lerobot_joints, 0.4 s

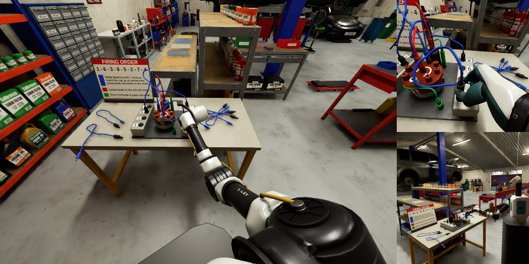R joints 37 9 75 -1 -58 53, 690 -309 129, 45 34 -83, 71 -70 10, 4, tips 22 37 122, 15 66 126, 7 45 63, -10 43 56, -22 42 51. Torso joints 365. Base. Head -30 42. Camera 78 -46 652, 62 -37 -69, -50 -87 1
{"j1.pos": 36.8, "j2.pos": 8.6, "j3.pos": 75.2, "j4.pos": -0.9, "j5.pos": -58.2, "j6.pos": 53.4, "grip.pos": 4, "thumb_x.pos": 21.9, "thumb_y.pos": 36.5, "thumb_z.pos": 122.5, "index_x.pos": 14.7, "index_y.pos": 66.2, "index_z.pos": 125.5, "middle_x.pos": 6.7, "middle_y.pos": 44.7, "middle_z.pos": 62.9, "ring_x.pos": -10.0, "ring_y.pos": 43.1, "ring_z.pos": 56.2, "little_x.pos": -21.8, "little_y.pos": 41.7, "little_z.pos": 51.0, "t1.pos": 365.3, "forward.pos": 0.0, "left.pos": 0.0, "turn_left.pos": 0.0, "pan.pos": -29.9, "tilt.pos": 42.1}

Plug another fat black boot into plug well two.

{"j1.pos": 41.8, "j2.pos": 12.8, "j3.pos": 71.5, "j4.pos": 14.4, "j5.pos": -66.7, "j6.pos": 52.7, "grip.pos": 0, "thumb_x.pos": 18.0, "thumb_y.pos": 70.6, "thumb_z.pos": 104.5, "index_x.pos": 24.7, "index_y.pos": 18.2, "index_z.pos": 97.5, "middle_x.pos": 6.7, "middle_y.pos": 44.8, "middle_z.pos": 63.0, "ring_x.pos": -10.2, "ring_y.pos": 42.9, "ring_z.pos": 55.9, "little_x.pos": -21.5, "little_y.pos": 41.7, "little_z.pos": 51.0, "t1.pos": 365.4, "forward.pos": 0.0, "left.pos": 0.0, "turn_left.pos": 0.0, "pan.pos": -29.9, "tilt.pos": 42.1}
